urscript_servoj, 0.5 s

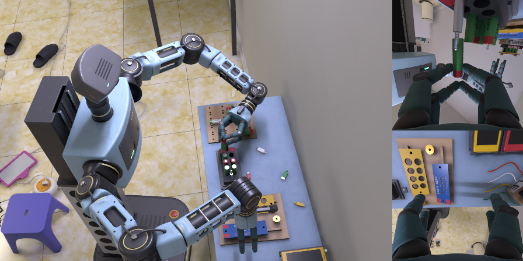R joints 116 49 -113 94 -73 86 -60, 503 -247 154, 0 0 -100, 19 -98 0, 112, tips 19 -66 131, 19 66 131, -19 66 131, -19 -66 131. L joints 76 49 -95 82 -12 84 -12, 414 97 140, -49 -86 -11, 87 -49 -8, 12, tips 19 14 130, 19 -14 130, -19 -2 128, -19 9 129. Torso joints 619. Base. Camera 531 -814 1411, -14 59 -80, 99 11 -9
servoj([2.0332, 0.8617, -1.9691, 1.6492, -1.2814, 1.5092, -1.0398]) # right
rq_move(0) # right
set_thumb([0.019, -0.066, 0.131]) # right
set_index([0.019, 0.066, 0.131]) # right
set_middle([-0.019, 0.066, 0.131]) # right
set_ring([-0.019, -0.066, 0.131]) # right
servoj([1.3333, 0.8636, -1.6667, 1.4317, -0.2093, 1.4652, -0.2037]) # left
rq_move(228) # left
set_thumb([0.019, 0.014, 0.130]) # left
set_index([0.019, -0.014, 0.130]) # left
set_middle([-0.019, -0.002, 0.128]) # left
set_ring([-0.019, 0.009, 0.129]) # left
set_torso([0.619])
set_base([0.000, 0.000, 0.0000])

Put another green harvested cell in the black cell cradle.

servoj([1.2546, 0.7656, -1.6585, 1.2919, -0.2261, 1.5684, -0.3537]) # left
rq_move(255) # left
set_thumb([0.019, -0.003, 0.122]) # left
set_index([0.019, 0.014, 0.116]) # left
set_middle([-0.019, 0.019, 0.114]) # left
set_ring([-0.019, -0.014, 0.116]) # left
set_base([0.000, 0.000, -0.0002])
